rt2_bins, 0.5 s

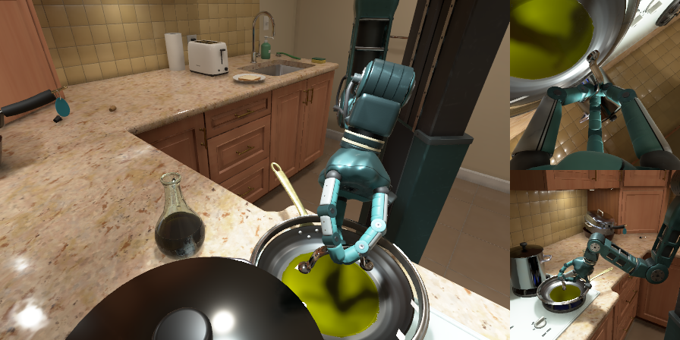R 250 444 132, 32 80 -52, -8 57 82, 0, tips 0 -9 150, 4 3 151, -6 4 152. Camera 381 701 415, -5 -86 -51, -100 6 0

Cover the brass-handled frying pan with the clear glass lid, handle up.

0 128 128 128 128 128 128 249 128 116 133 144 137 139 110 138 139
